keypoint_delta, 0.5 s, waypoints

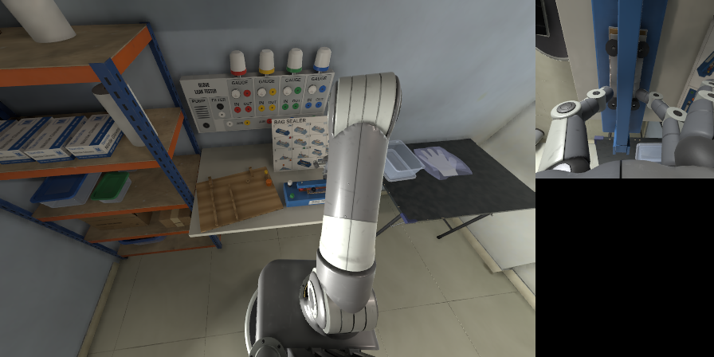R 296 720 543, -1 100 1, -11 -1 99, 38, tips 0 -32 176, 30 123 159, 0 29 178, -30 124 158. Base. Camera 1684, 0 79 61, 100 0 0

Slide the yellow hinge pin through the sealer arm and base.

R500472499500500505501500496t500504500i500503498m500496500r500502498 B500500500
